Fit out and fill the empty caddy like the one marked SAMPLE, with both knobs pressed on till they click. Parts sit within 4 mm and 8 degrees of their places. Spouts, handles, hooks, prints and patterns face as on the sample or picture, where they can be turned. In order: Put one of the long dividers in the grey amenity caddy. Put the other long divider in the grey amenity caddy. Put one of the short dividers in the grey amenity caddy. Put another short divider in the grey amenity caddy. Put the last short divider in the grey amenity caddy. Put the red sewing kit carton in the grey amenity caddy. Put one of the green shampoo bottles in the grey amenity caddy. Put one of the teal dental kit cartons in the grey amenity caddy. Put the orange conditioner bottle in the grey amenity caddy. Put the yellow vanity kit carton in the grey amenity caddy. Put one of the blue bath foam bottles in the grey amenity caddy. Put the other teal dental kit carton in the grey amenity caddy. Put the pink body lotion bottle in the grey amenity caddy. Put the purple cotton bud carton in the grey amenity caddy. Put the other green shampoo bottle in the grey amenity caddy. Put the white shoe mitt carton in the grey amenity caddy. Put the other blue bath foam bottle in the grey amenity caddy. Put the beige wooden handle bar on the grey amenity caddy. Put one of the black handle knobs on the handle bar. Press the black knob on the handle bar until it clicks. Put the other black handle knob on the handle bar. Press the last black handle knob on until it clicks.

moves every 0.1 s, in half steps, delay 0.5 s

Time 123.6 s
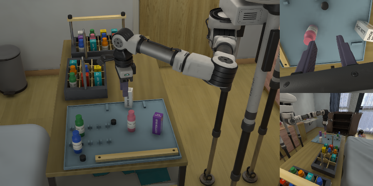C535 R489699530500600500475500597037e570653500

hold
hold
R500500500
R500502500
R500510500
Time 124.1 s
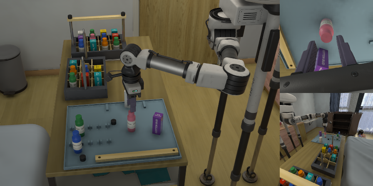C535 R495709521500600500473500596037e581659498

R500520500
R500528500
R500532500
R500526500
R500520500
Re502500500
R500504500
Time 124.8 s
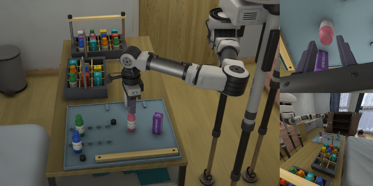C535 R495711521500600500473500596037e581661498

hold
R500500500500500500483
hold
hold
hold
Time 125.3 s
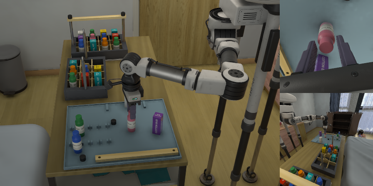C535 R495717521500600500473500596037e581664498

hold
hold
hold
hold
R500480500
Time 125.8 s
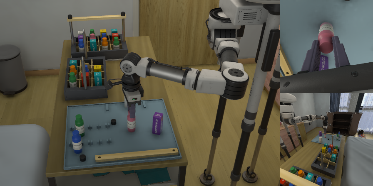C535 R495717521500600500473500596023e582664498

R498460502500498500500
R495442511500492500500
R490436519500484500500e482462504
R483444532500474500500e473460507
R478458540500466500500e463466510
R474474545500462500500
R474478545500460500500
R476482546500460500500
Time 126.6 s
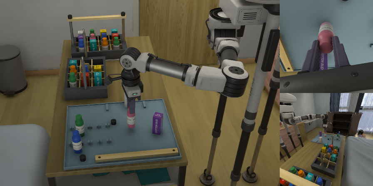C535 R494710521500600500471500596022e581661498

R474484545500460500500
R474486545500462500500e461478514
R474488545500462500500e461476516
R476488546500462500500e463480516
R474488547500460500500e460484518
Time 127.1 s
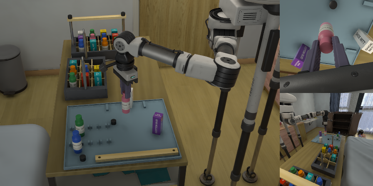C535 R488700531500600500444500583022e572653500

R474488547500460500500e462484518
R474488545500462502500e462482520
R476490544500462502500e464484520
R476490544500462500500e462486522
R474490547500462500500e462484524
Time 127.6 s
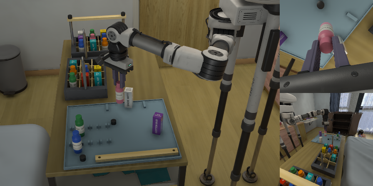C535 R482697543500600499419501559022e561648504

R474490547500460500500e462482526
R476490544500460500500e464482526
R474490545500462500500e464484528
R474490545502462500500e465484530
R474492547500462500500
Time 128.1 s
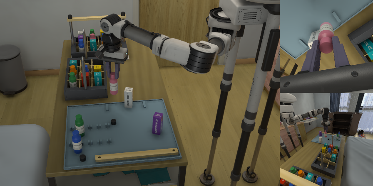C535 R475694555500600499404500527022e551644509

R476490544500460502500
R476490546500460502500
R474492545500462500500
R474492547500462500500e465482537
R474494547500462500500
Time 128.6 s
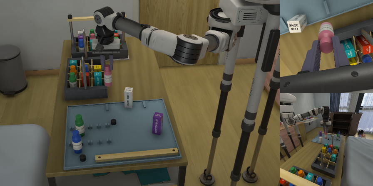C535 R468691567500600500400500492022e541640516

R474492547500462500500
R474494545500462500500
R476494544500460502500
R476496546500460502500e474488539
R474496547500462500500e472488543
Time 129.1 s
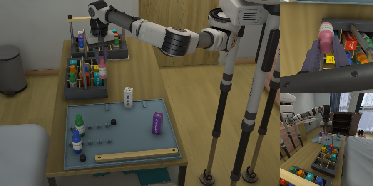C535 R461689578500600499409500458022e532636524

R474498547500462500500e472492543
R474498545500462500500e474496541
R476498544500462500500e474496543
R474498547500462500500e474498545
R474502547500460502500e476500544
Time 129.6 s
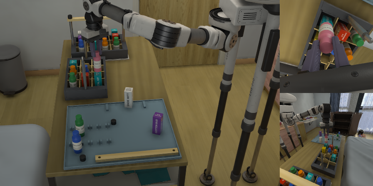C535 R454688590500600499429499429022e524634534

R474504545500460502500e476502544
R474506545502462500500e476502546
R474510545502462500500
R474516545500462502500
R474520543500462502500
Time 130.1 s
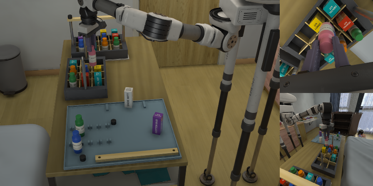C535 R447688602500600499458499409022e517633545

R478528538500468500500
R483536530500474500500
R490540517500484500500
R495536507e495512507
R498524500500498500500
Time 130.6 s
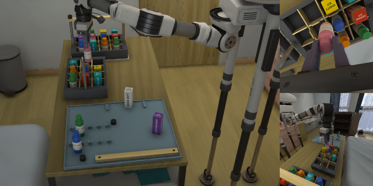C535 R440690614500600500492500400022e510634557

hold
hold
hold
R500516502
R500532502
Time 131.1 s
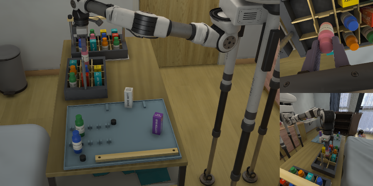C535 R436699620500600500512500401022e507639564

R500550502
R500554500
R500550500e496522496
R500538498e498512498
R500526500
R500518500500500500510
